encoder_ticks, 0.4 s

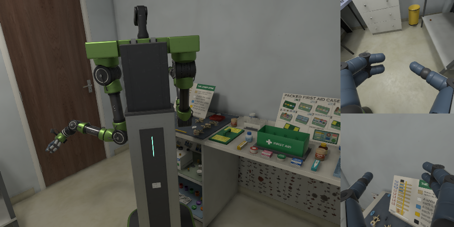R joints 0 11 139 21 -57 79, 630 -240 1260, 92 -38 7, -38 -92 -4, 97, tips 0 -58 145, 12 56 146, -12 56 146. L joints 66 -12 115 -28 -50 131, 112 672 862, -65 59 -48, 75 62 -24, 42, tips 0 30 129, 12 -29 131, -12 -29 130. Torso joints 583. Base. Camera -1256 -17 1507, 94 -7 -32, -10 -99 -6
2048,2177,3624,2289,1403,2945,97,0,-58,145,12,56,146,-12,56,146,2800,1910,3351,1733,1479,3535,42,0,30,129,12,-29,131,-12,-29,130,583,0,0,2048

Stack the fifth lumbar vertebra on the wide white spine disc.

2049,2177,3625,2291,1402,2945,97,0,-57,145,12,56,146,-12,56,146,2801,1909,3353,1733,1479,3535,42,0,31,129,12,-29,131,-12,-30,130,583,15,1,2166
